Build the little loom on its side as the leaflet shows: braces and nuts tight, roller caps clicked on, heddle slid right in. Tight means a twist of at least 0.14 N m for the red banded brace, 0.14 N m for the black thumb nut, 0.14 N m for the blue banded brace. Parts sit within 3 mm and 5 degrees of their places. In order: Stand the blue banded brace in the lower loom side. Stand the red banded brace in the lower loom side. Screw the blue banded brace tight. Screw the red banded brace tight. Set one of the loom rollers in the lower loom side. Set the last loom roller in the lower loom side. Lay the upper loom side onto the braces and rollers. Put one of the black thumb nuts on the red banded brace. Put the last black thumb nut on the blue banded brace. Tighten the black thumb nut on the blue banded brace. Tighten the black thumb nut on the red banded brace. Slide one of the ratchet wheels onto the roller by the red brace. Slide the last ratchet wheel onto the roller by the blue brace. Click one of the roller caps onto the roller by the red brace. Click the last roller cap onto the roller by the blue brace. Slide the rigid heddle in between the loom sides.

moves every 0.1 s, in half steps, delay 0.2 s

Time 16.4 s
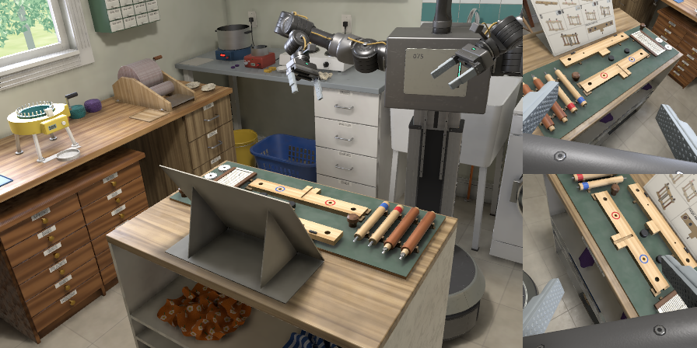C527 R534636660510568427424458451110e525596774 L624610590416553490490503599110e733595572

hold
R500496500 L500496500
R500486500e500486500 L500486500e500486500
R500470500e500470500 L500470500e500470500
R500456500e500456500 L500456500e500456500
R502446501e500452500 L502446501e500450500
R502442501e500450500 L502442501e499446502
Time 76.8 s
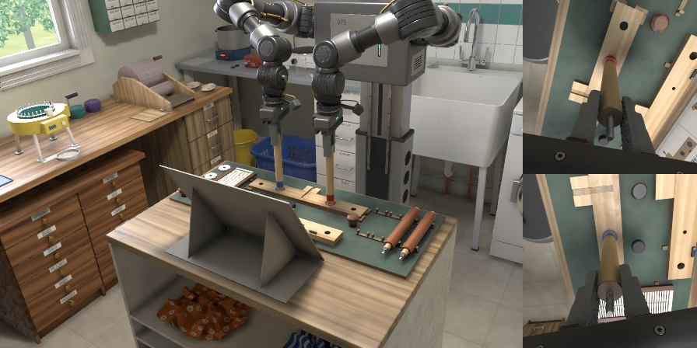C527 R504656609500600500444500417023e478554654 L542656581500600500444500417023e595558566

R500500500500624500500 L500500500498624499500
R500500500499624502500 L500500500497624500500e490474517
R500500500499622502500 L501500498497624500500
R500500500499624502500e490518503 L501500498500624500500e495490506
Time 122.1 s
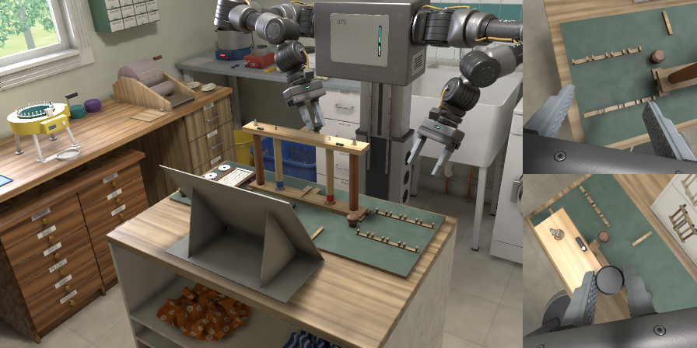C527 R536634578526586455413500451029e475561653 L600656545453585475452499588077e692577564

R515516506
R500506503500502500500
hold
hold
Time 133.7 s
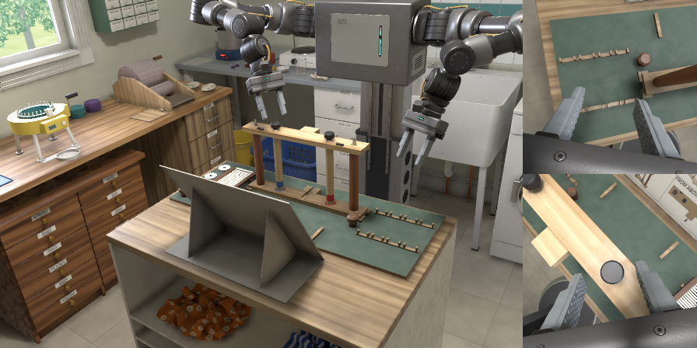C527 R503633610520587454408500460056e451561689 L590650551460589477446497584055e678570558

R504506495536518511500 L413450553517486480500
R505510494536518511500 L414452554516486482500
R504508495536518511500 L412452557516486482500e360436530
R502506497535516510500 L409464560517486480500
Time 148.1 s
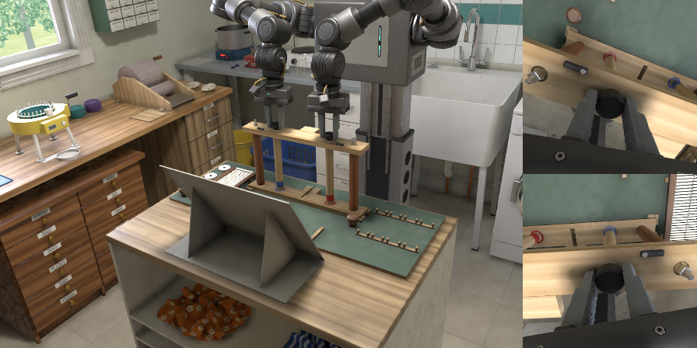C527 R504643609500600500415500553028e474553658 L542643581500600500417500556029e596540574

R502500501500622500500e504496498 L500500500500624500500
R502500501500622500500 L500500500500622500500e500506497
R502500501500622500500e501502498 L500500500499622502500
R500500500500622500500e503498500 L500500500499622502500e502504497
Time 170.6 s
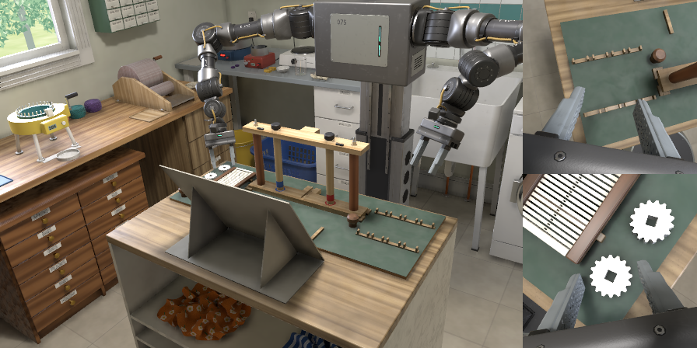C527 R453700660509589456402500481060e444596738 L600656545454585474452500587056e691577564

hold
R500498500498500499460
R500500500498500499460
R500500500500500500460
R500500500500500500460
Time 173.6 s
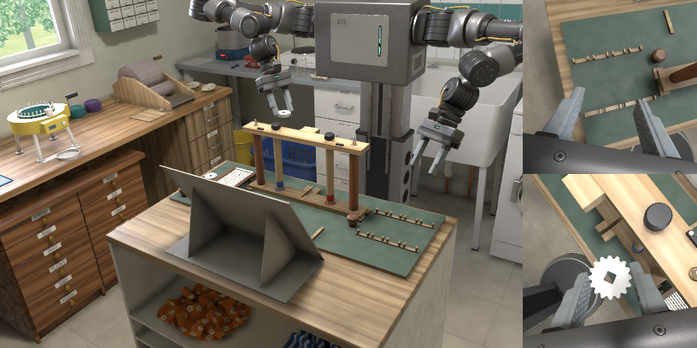C527 R513638627523589461414500449044e451557691 L600656545454585474452500587056e691577564

R568482413498488499500e555486414
R564492405498486499500e559496415
R561498401498486499500e564502415
R561500401500486500500
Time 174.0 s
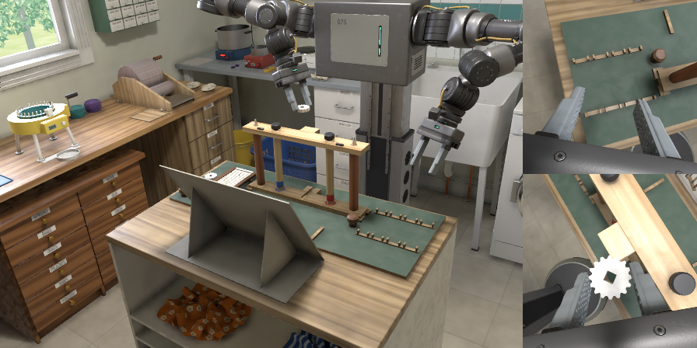C527 R528631613527589464419500441044e462551674 L600656545454585474452500587056e691577564

R561500401500486500500
R564500401498486499500
R561500401497488500500
R554508415497490500500
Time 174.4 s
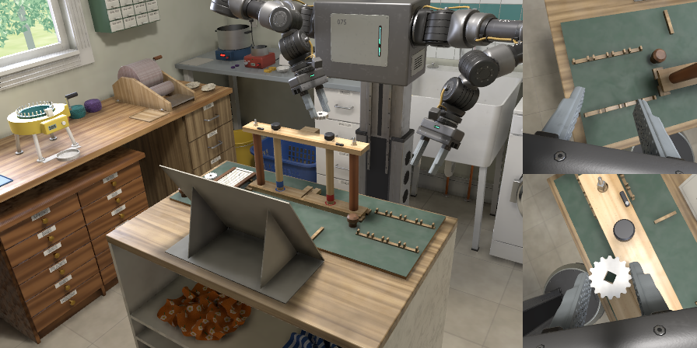C527 R540630594530589467425501434044e475551657 L600656545454585474452500587056e691577564

R544520436
R528522461498496499500
R510512483
R498504496
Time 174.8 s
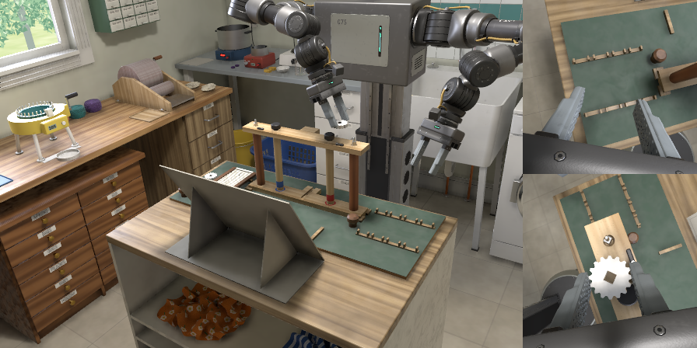C527 R551632577533589469430501428044e489555645 L601656545454585474452500587056e691577564

hold
hold
R511500491500504500500
R524500480499508502500
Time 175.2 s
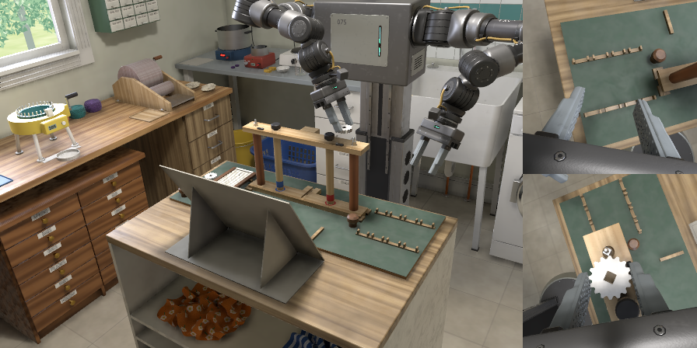C527 R553634575533589469431500428044e491557643 L600656545454585474452500587056e691577564

R529502477499510502500
R526502477499508502500
R518506481500506500500
R511512488500504500500
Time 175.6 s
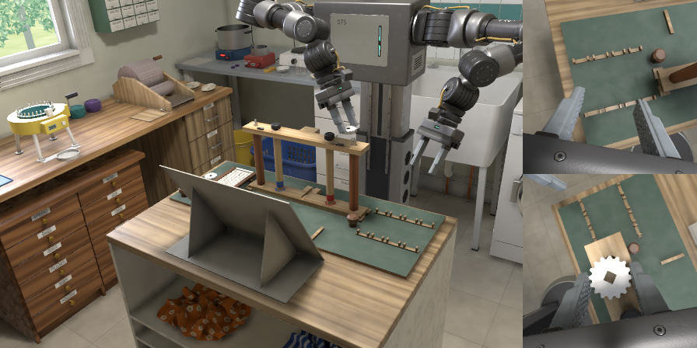C527 R556634572532589467428500431044e495557641 L600656545454585474452500587056e691577564

R504518495
R502520501
R500520500
R500520500
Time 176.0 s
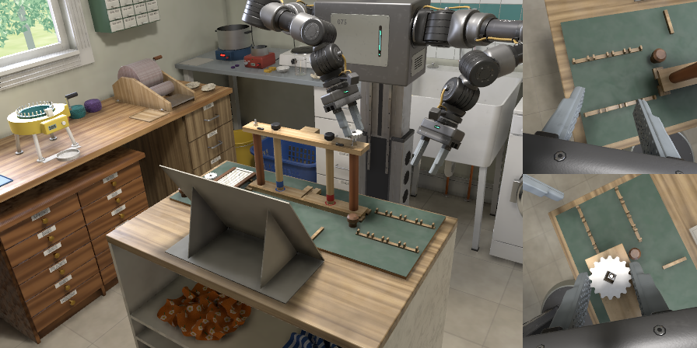C527 R559636569530589466426500433044e499559639 L600656545454585474452500587056e691577564

R500518500
R499516502
hold
hold
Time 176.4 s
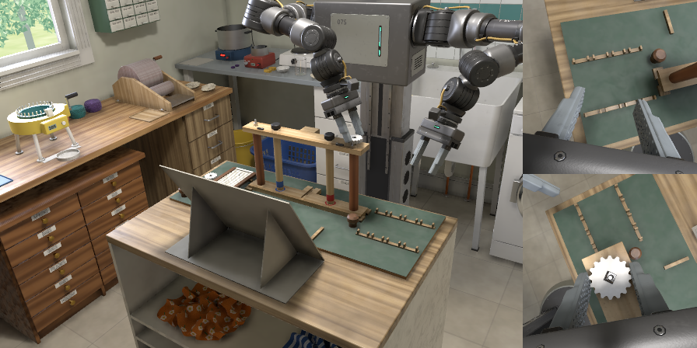C527 R559640569530589466426500433044e499562638 L600656545454585474452500587056e691577564

R502500501
R502500501
hold
hold
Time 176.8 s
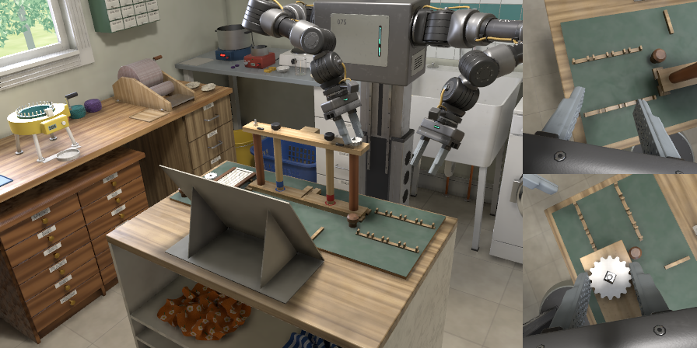C527 R559642569530589466426500433044e499562638 L600656545454585474452500587056e691577564

R500502500
R500506500
R500510500
R499510502
hold
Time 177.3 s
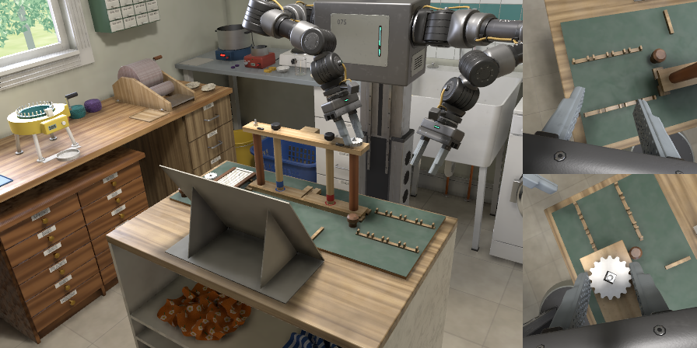C527 R559642569530589466426500433044e499563638 L600656545454585474452500587056e691577564

R499502502500500500516
hold
hold
R500502500
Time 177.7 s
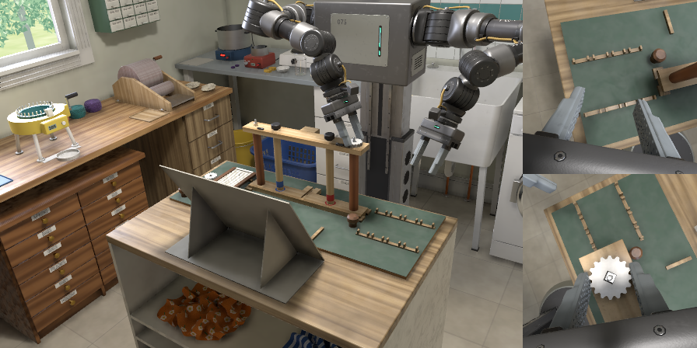C527 R559643569531589466426500433045e498563638 L600656545454585474452500587056e691577564

R500498500
R498484503
R493468507
R480454518500504500500
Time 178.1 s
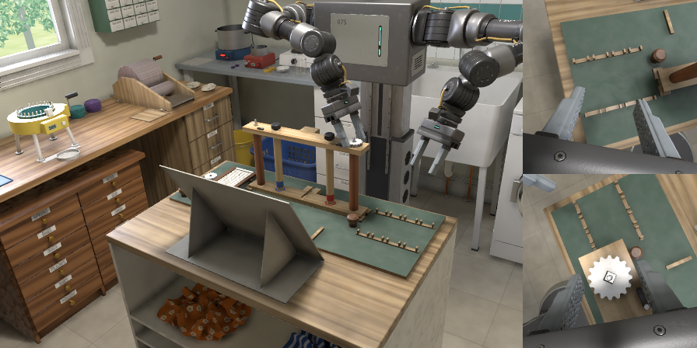C527 R559643569530589466426500433060e498564638 L600656545454585474452500587056e691577564

R463452530500506500500
R438462544500510500500e440462545
R420482556500512500500
R407496564500516500500
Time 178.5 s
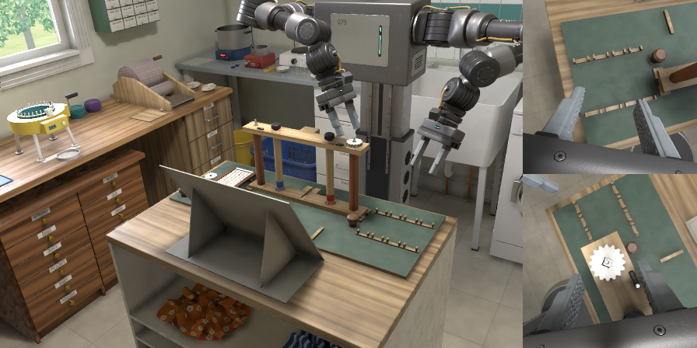C527 R554635573529589465424500435060e494558641 L601656545454585474452500587056e691577564

R402502567500516500500
R402502567500516500500
R402502567500516500500
R404502569500518500500e426498582
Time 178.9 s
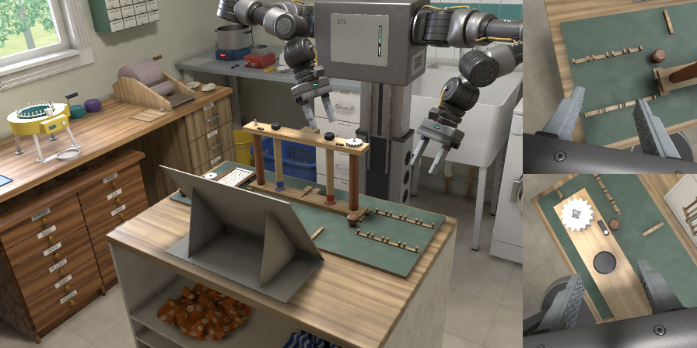C527 R536634585526589462418499443060e479555653 L600656545454585474452500588056e691577564

R404502569500518500500e432496587
R405502567500516500500e438500589
R403504566500516500500e440506593
R403504566500516500500e445508596
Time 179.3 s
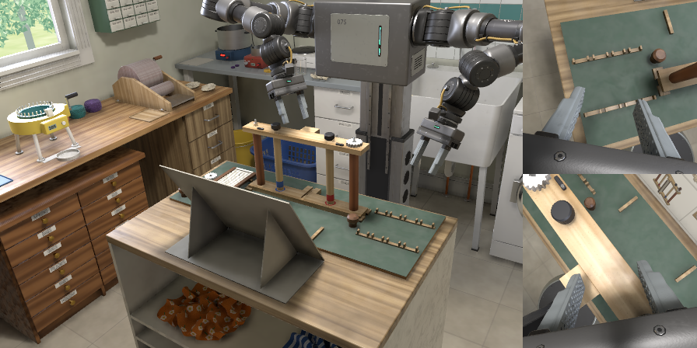C527 R517634598521588458412499453060e464555668 L600656545454585474452500587056e691577564

R403502566500516500500e450510600
R404502569500518500500e455512603
R404502569500518500500e461514605
R405504567500518500500e467514607
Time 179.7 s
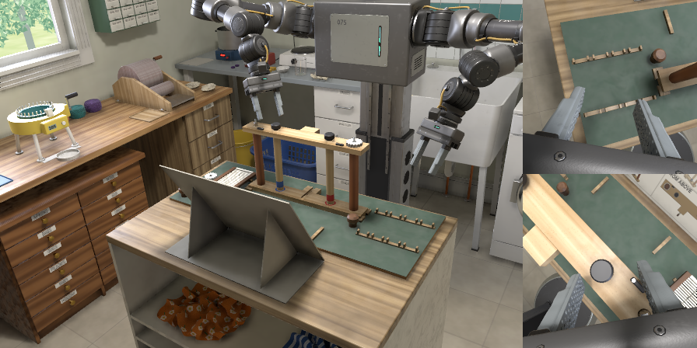C527 R498635611517588456407499463060e453556687 L600656545454585474452500588056e691577564

R405506567500516500500e475520603
R410516563500516500500e480526596
R416528558500516500500e483532589
R424546551500518500500e487540572
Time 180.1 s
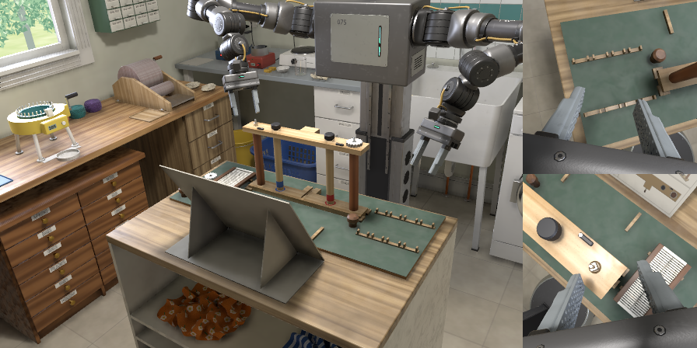C527 R479635624511588454403499474060e446560708 L600656545454585474452500587056e691577564

R429562547500518500500e490546562
R437580543500518500500e491554553
R442590539500518500500e494554543
R446598537497518500500e497552535
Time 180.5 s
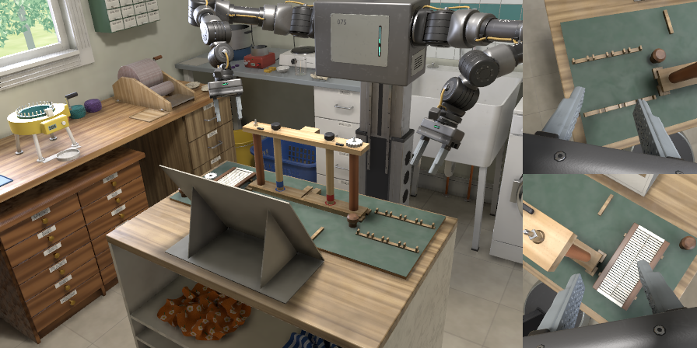C527 R464645634506588452401500486060e443567723 L600656545454585474452500587056e691577564

R447596536497516500500e498554533
R449598537499516502500e499556529
R449596537500516500500e501552526
R450594535498518499500e503546520
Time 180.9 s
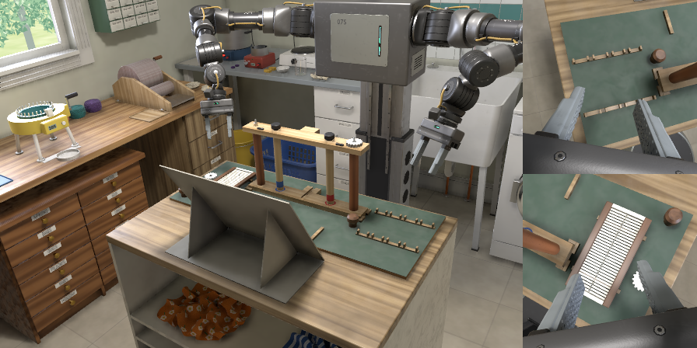C527 R454664642501587451400500497060e442578731 L600656545454585474452500587056e691577564

R452586532498516499500e503542517
R464566526497512500500e503532510
R477544518499508502500
R490520507
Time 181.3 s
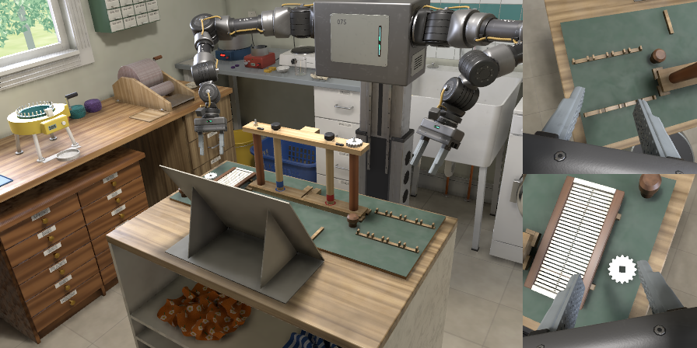C527 R444682648496587451400500508060e443587735 L600656545454585474452500587056e691577564

R496506502
hold
hold
hold
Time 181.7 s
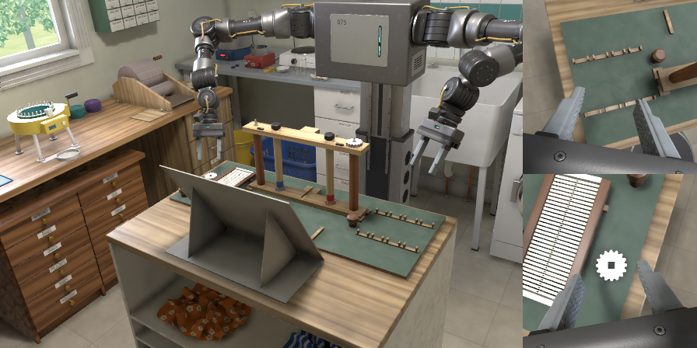C527 R442686650494587451401500511060e443590735 L600656545454585474452500587056e691577564

R500522493
R501546486500498500500
R501558481
R500552483
R501546486
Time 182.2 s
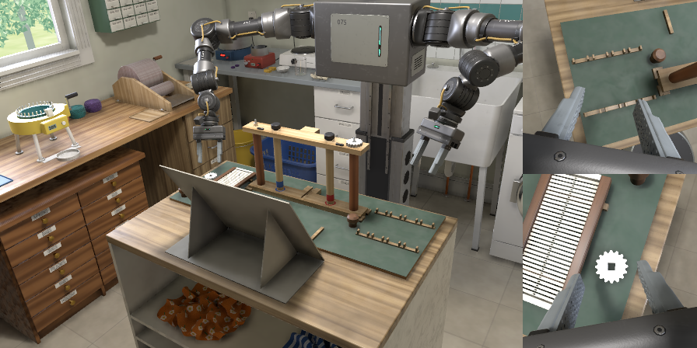C527 R442690649495587451401500510060e443592733 L600656545454585474452500587056e691577564

R500538490498500499500
R499524494
hold
hold
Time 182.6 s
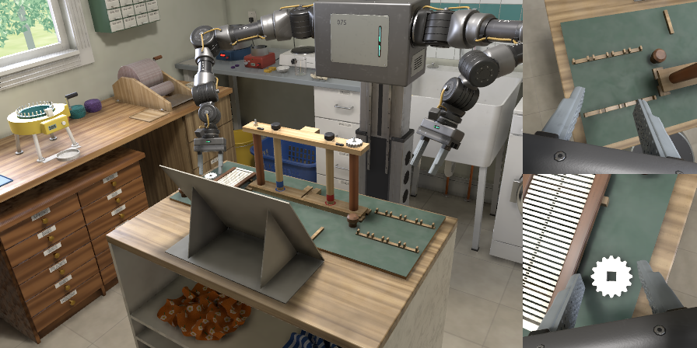C527 R442700645495587451400500510060e443598727 L600656545454585474452500587056e691577564

hold
R502498501500500500460
R502498501500500500460
R500500500500500500460
R500500500500500500460
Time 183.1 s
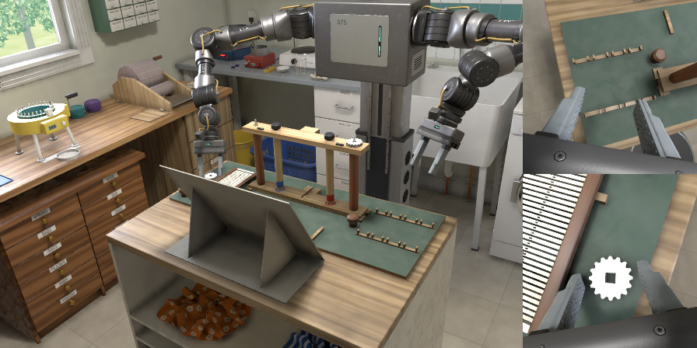C527 R442701645495587450400500510060e443599727 L600656545454585474452500587056e691577564

R500500500500500500460
R500500500500500500490
R500494503500500500490
R501482506500500500490
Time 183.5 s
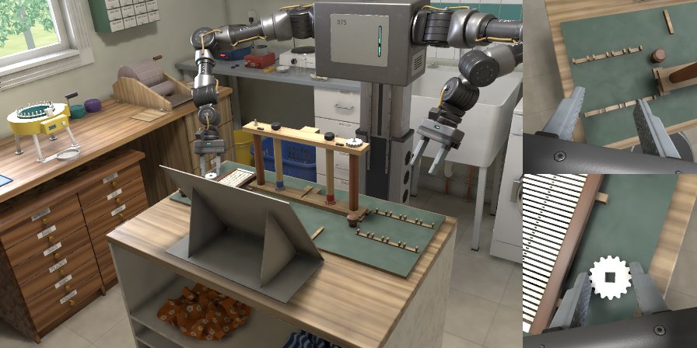C527 R442701645495587450400500510044e443599727 L600656545454585474452500587056e691577564

R505460506500498500500
R510438507500494500500e498462520
R523420499500486500500
R537410490502478501500
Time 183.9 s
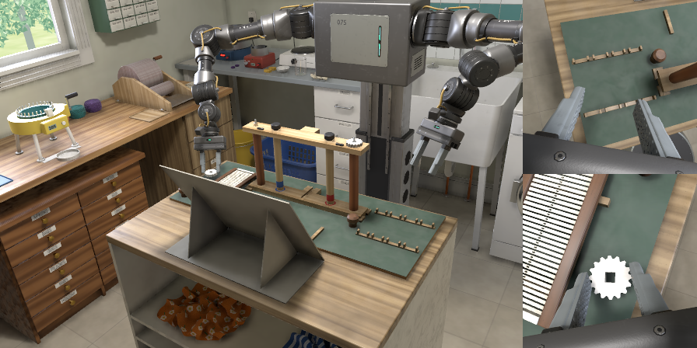C527 R442696646496587450400500509044e443597729 L600656545454585474452500587056e691577564

R552408479503472500500
R558402471501466498500
R563402467501464498500
R565400465500462500500e500446473
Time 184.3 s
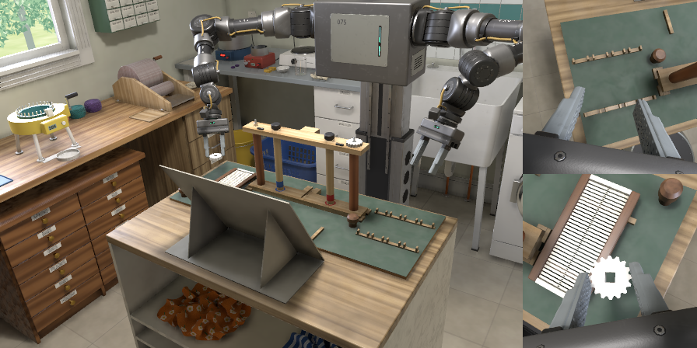C527 R450679644503587451400500494044e442588732 L600656545454585474452500587056e691577564

R566402466500462500500e501440468
R564402470500462500500
R565402468500462500500
R564402470501462498500
